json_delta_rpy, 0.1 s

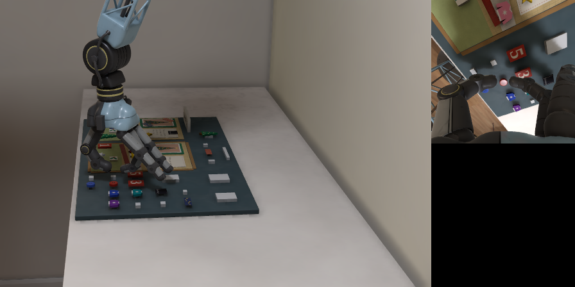R 456 24 896, 5 -3 -100, 83 -55 6, 22, tips 0 -24 158, 30 118 163, 0 22 160, -30 124 157. Camera 249 -1532 1542, 26 90 -34, 96 -27 3

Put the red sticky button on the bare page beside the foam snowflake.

{"arm": {"position": {"x": -2.9, "y": -7.1, "z": -2.2}, "rotation": {"roll": 0.1, "pitch": 0.1, "yaw": -0.8}, "index": {"index_x": 0.0, "index_y": 1.5, "index_z": -1.8}}}
